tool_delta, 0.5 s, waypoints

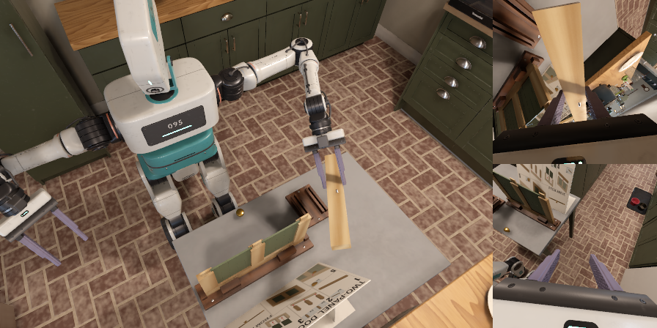R -488 819 285, 44 84 -32, -62 2 -79, 74. L 269 892 523, 23 58 -78, 92 -40 -2, 50. Base. Camera 1171, -2 83 56, 100 2 0

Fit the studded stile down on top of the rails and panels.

R529483497505498490500 L414468497498479536490 B500500500
